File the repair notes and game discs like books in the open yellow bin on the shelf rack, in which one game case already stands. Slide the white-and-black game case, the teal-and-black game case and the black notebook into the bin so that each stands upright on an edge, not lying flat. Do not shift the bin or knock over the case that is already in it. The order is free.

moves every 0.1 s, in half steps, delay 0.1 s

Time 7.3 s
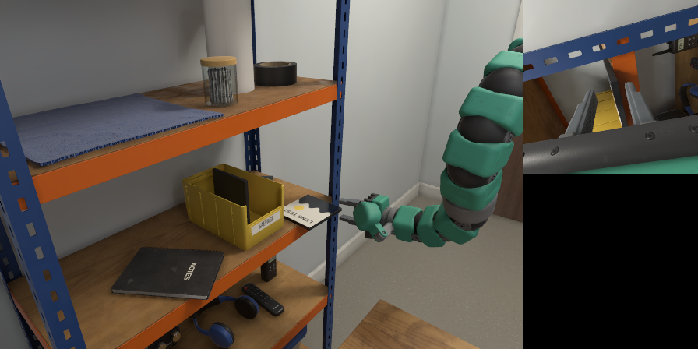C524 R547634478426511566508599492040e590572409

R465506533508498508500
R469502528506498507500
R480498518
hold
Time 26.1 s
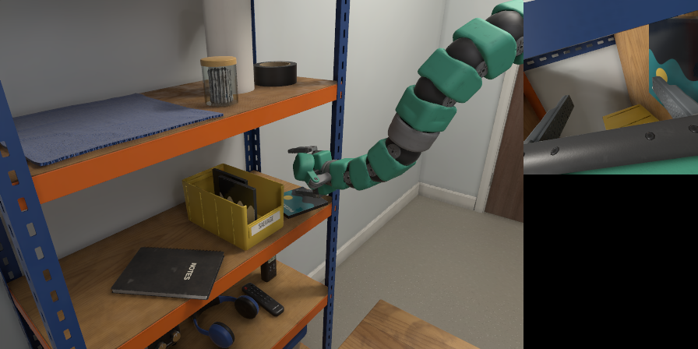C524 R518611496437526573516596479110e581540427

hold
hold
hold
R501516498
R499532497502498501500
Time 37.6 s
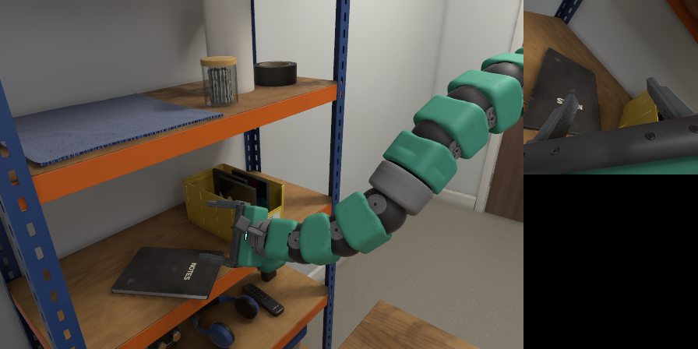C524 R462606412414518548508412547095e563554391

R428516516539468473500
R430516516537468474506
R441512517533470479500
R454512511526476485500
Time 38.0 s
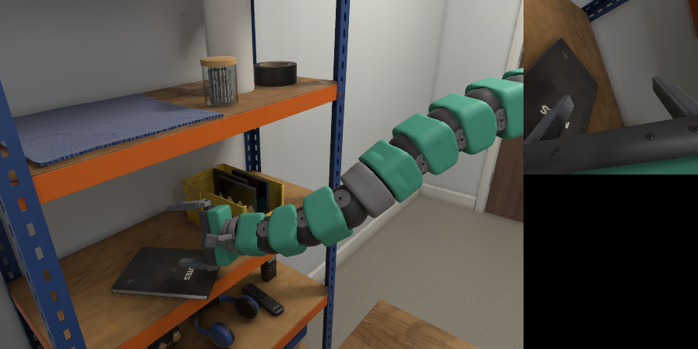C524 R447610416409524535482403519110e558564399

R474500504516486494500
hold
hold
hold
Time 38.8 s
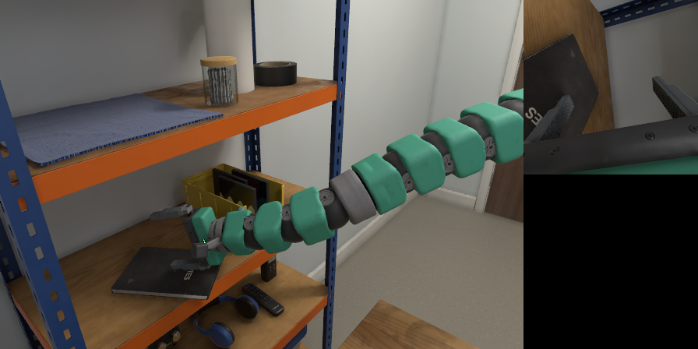C524 R442616416408527528475404508110e557572401

R501510498
hold
hold
R518502494503498499500
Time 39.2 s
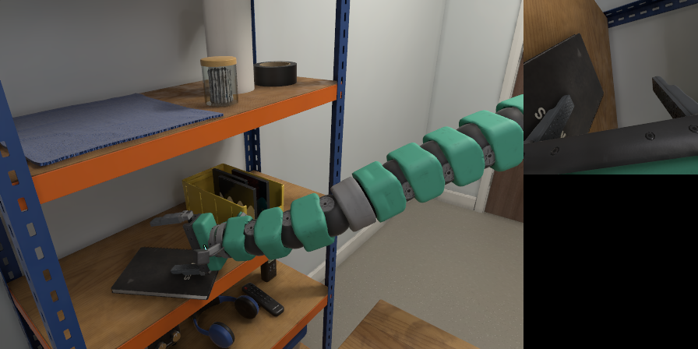C524 R442617416408526528475403508110e558574401

R536504487505496498500e508452475
R545506480505496498500e513450473
R546506483503496497500
R535506489502496494500
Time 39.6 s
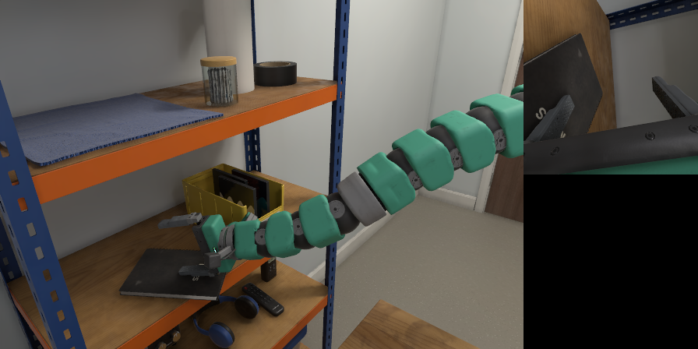C524 R449617413407525526475403503109e560563398

hold
hold
R501502498
R503486497
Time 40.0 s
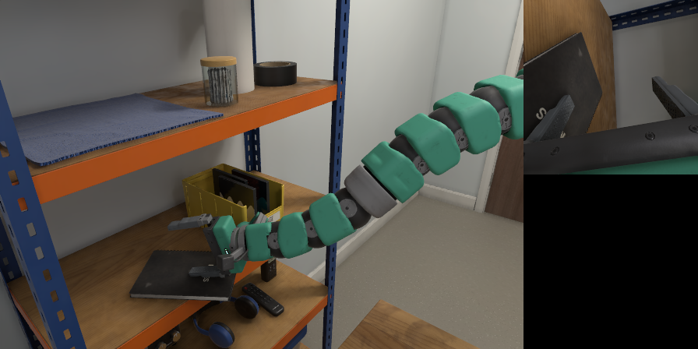C524 R452617412407526526474403502109e560561398

R508472492500500500494
R519470486500500500500
R535490478498498499480
R555506467
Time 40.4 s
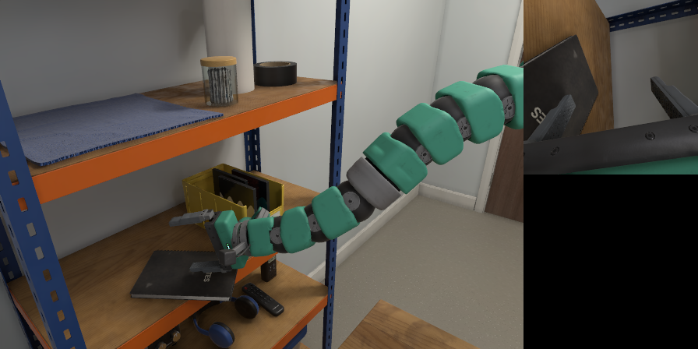C524 R455613410407526525474404502091e561553397

R571510456498498499487
R578510448496498498500
R577516450496498498491
R562520461
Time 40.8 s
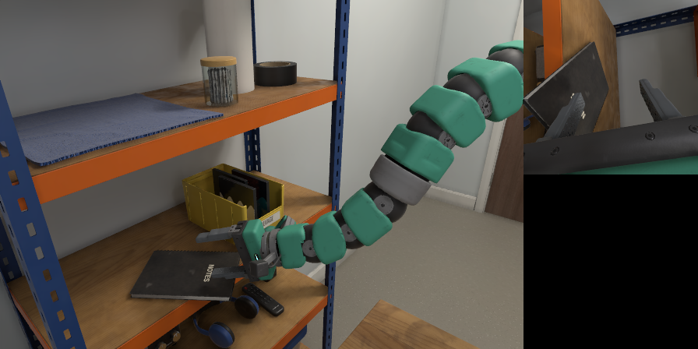C524 R471616401406527522473404504068e568547389

R546532474498500499492
R527552483498498499500
R515564491498498499494
R505558498
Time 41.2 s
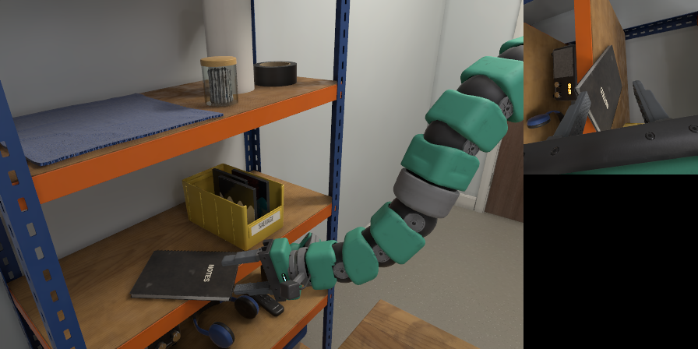C524 R480625396406528521473404505054e570555386

R496544500499498502496
R478528506500498504500
R461512510501500507495
R453504509501500507500
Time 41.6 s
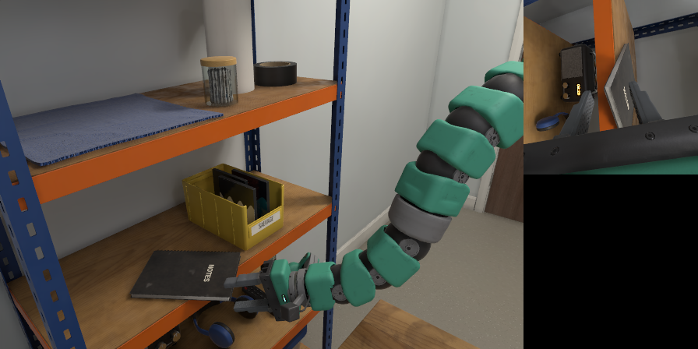C524 R476634396405525520475403505045e568565388

R453504509501498507497e488542508
R454496511501498507500e489538506
R466498510502500505500e492536510
R480496507500500504500
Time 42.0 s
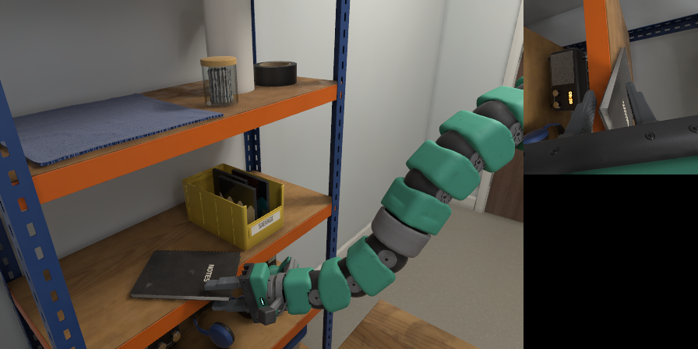C524 R466635399404520521480402504042e565574390

hold
R501494498
R499498497
R501498498500500500460
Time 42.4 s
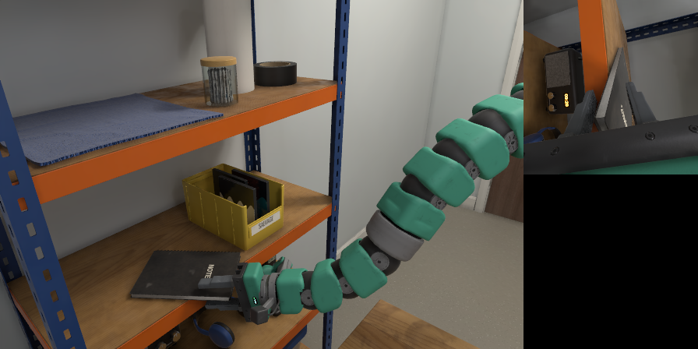C524 R464635399404519520481402504042e565575391

R501496498500500500460
R500496500500500500460
R500498500500500500460
hold
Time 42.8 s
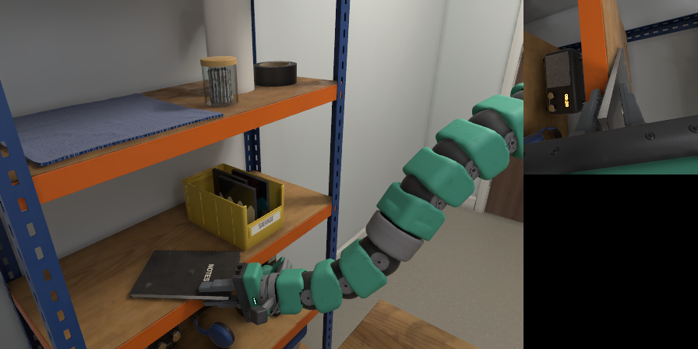C524 R464633399404517521484401503020e565575391

hold
R504508502
R504486500
R506462500
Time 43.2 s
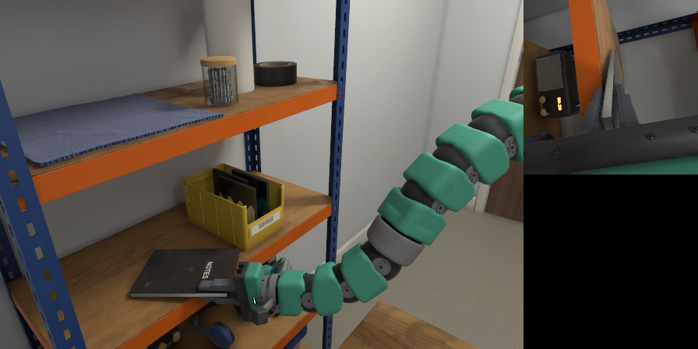C524 R464632399403512521488401502016e565575390

R500442500494498484500
R484420502489496491500
R460422503481494499500
R438438502472490504500
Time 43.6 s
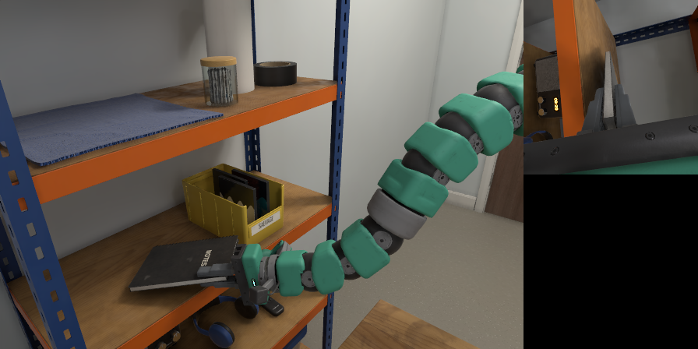C524 R462619398403519518482402508013e563558394

R432444506468492508500
R445444507465494507500
R477444503465500505500
R512446503466508503500
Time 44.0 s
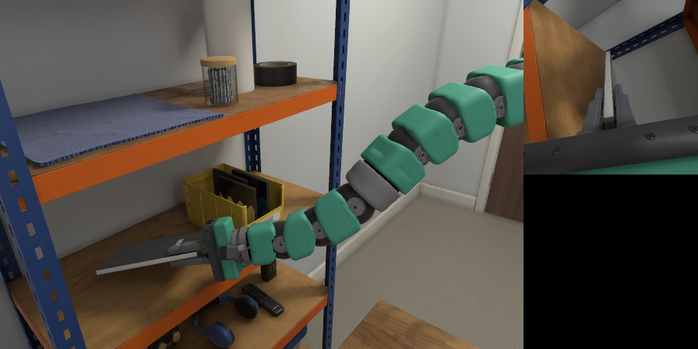C524 R449608399402520507484407533013e560555402

R548448499466516499500
R573448502466522499500e547422481
R589450505468526500500e560426466
R607452508464530498500
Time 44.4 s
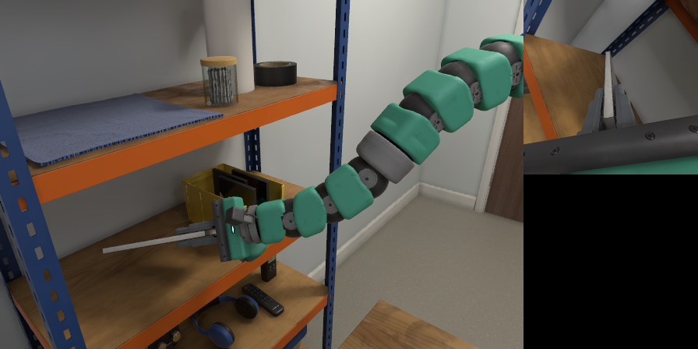C524 R458599399404524514488418557013e567538396

R622446510463534500500
R611446509462536502500
R608450506462536502500
R612446501464538504500
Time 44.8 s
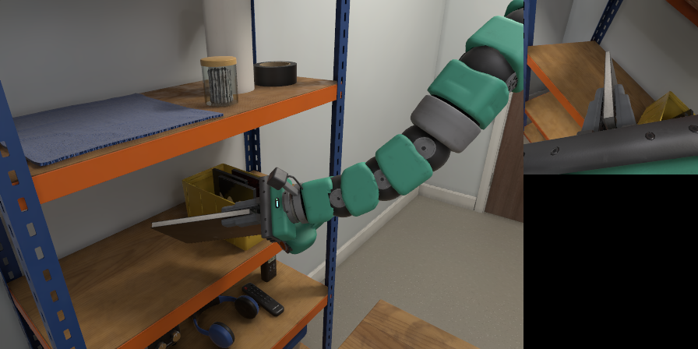C524 R484588401410532529503438579013e585518379

R610444501465538507500
R612446501464540509500
R605450507467540512500
R588456513470538516500
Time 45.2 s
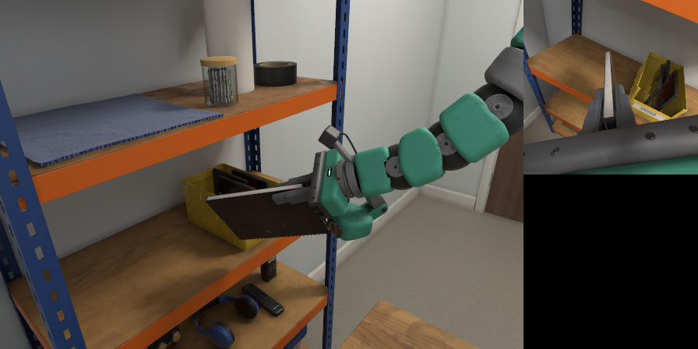C524 R509577401419540543529463588013e601501367

R562470524475536518500
R531482535481530520500
R499498543489524521500e479518509
R475506550497518523500
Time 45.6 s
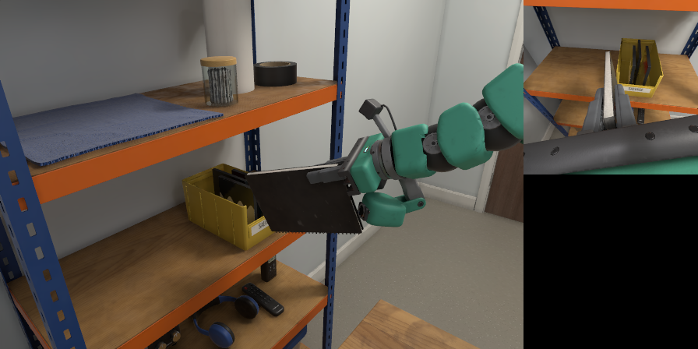C524 R519572407425538555553484583013e603499366

R473508539499512517500
R488500519
hold
hold
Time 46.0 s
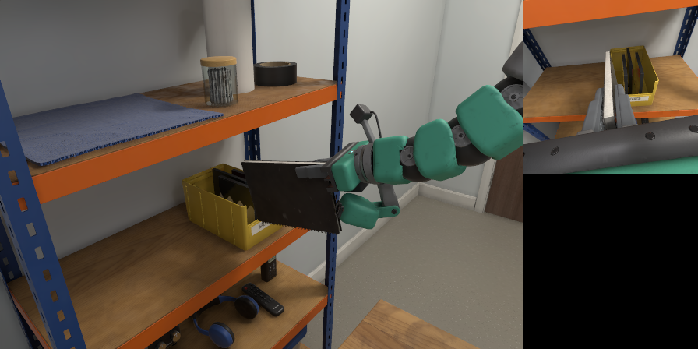C524 R515574414426532560560490579013e599503368

hold
R500496500501500503500
R499496502503500503500
R501492509505500504500
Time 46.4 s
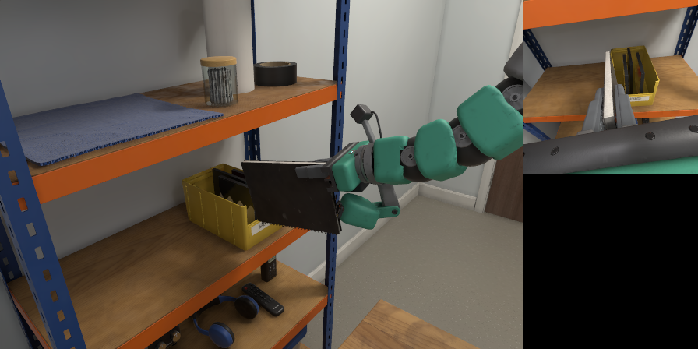C524 R515574414426530560560490579013e599504368

R499488517506500507500
R488494523505502509500
R474504526504504510500
R456516538505506515500
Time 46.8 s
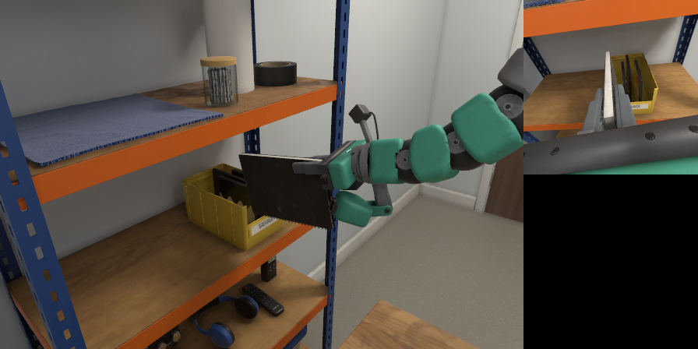C524 R512574419426524562562491578013e596508370

R442518550503508519500
R435522557503506519500
R432516558502504516500
R433510561502502510500
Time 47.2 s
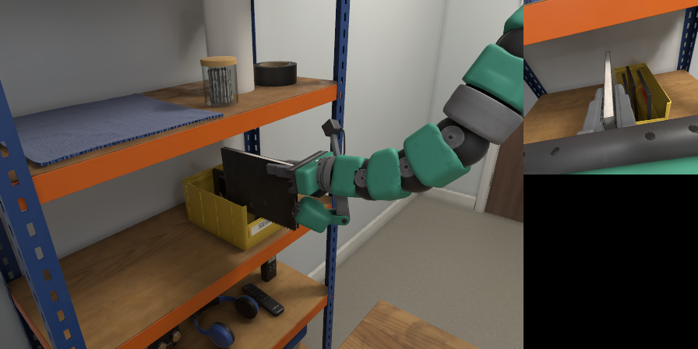C524 R498579431427513567568498574013e582521381

R431502560501500507500
R434498564
R435498562
R445494553
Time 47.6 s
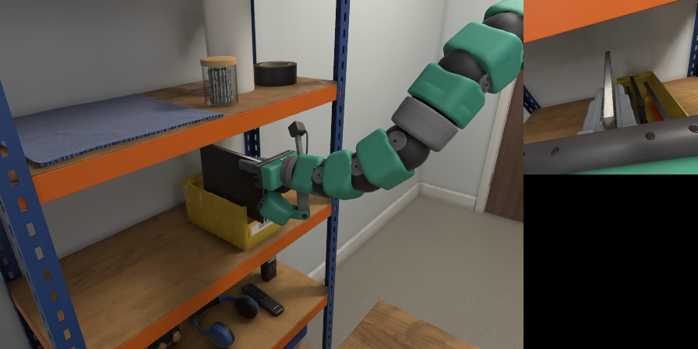C524 R482580444427511568568501573013e572527397

R458500539
R472506521
R484516513502500501500e481522514
R490534502
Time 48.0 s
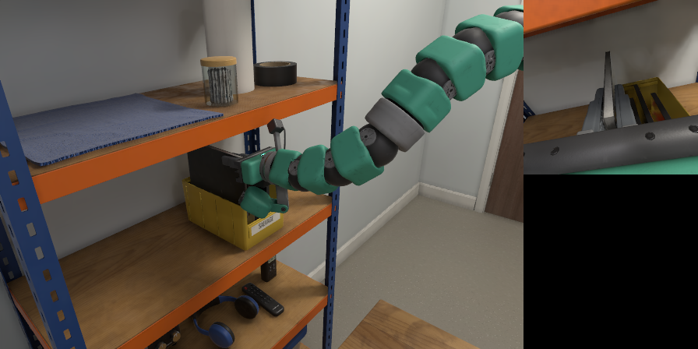C524 R475582451427511568568500573013e567532404

R494554493
R495564491
R496560490
R498548495
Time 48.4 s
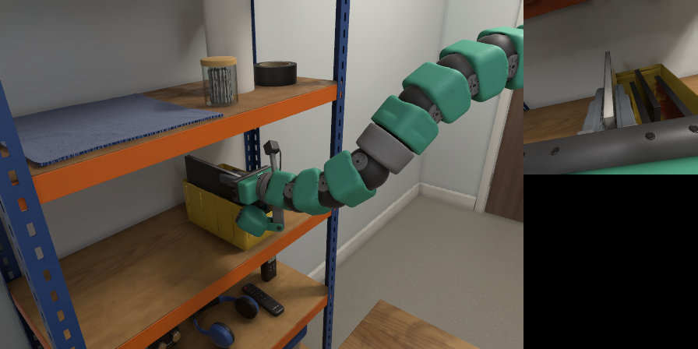C524 R474596449428511568568500573013e564545405

R502532496
R503510499
hold
hold
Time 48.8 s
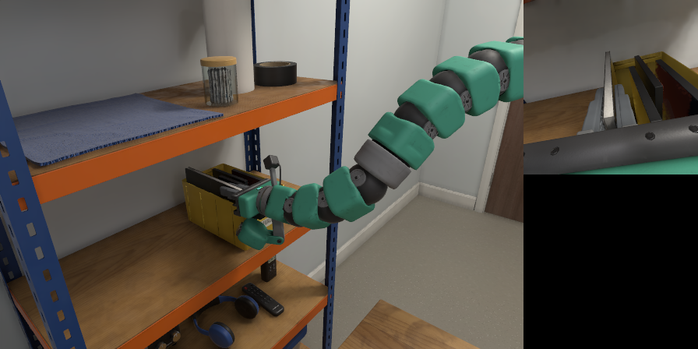C524 R474600449427511568568500573013e564548405

R503500499502500501510
R503500499502500501509
hold
hold
R511496489500500500500
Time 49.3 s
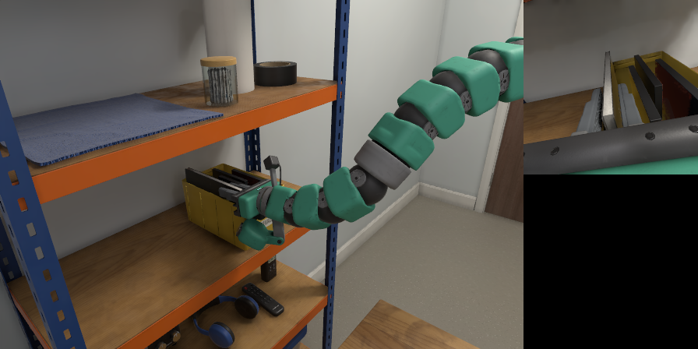C524 R474600449427511568568500573022e564549405

R533492468
R551488452
R558486444
R561482443500502500516
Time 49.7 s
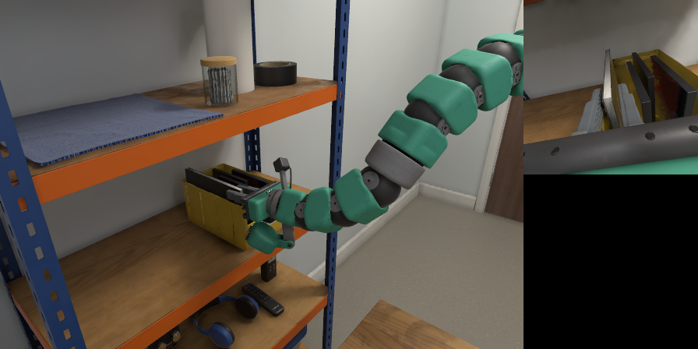C524 R482599442427511567567500574022e569543396

R566474441
R560464445500502500530
R550468454
R530476469
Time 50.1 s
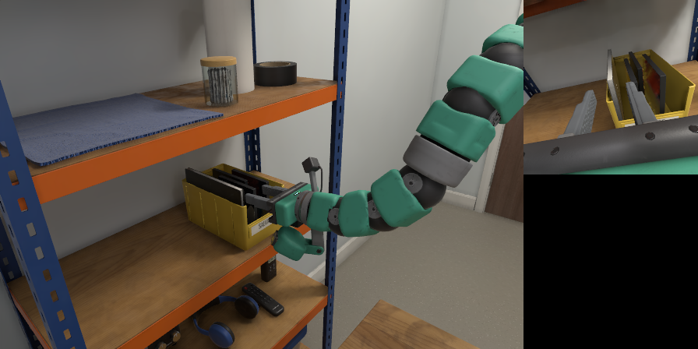C524 R495594430426511567567499574052e579535382

R515488485
hold
hold
hold
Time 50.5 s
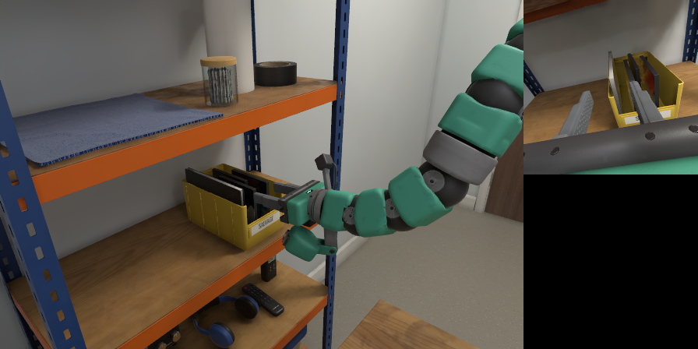C524 R498592427427511567568500574052e580534379

hold
hold
hold
hold
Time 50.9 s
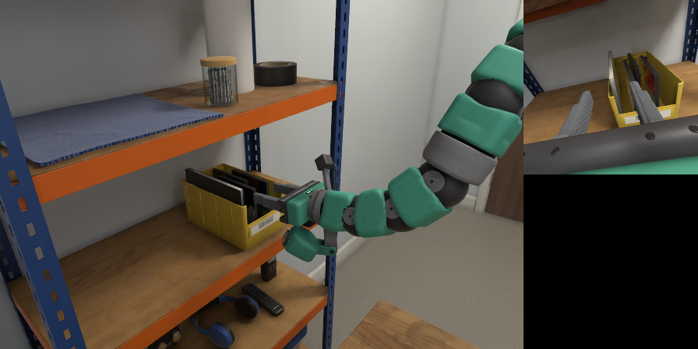C524 R498592427427511568568500573052e580534379

hold
hold
hold
hold
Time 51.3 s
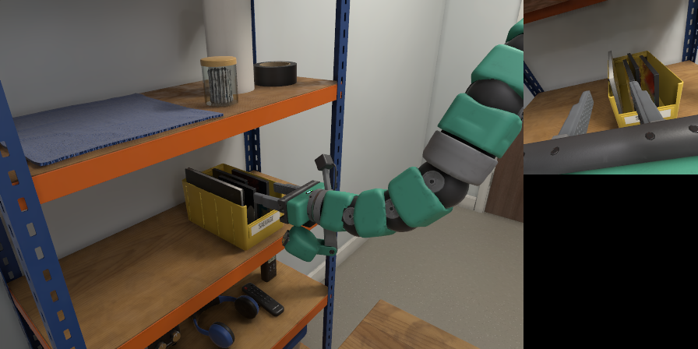C524 R498592427427511568568500573052e580534379

done
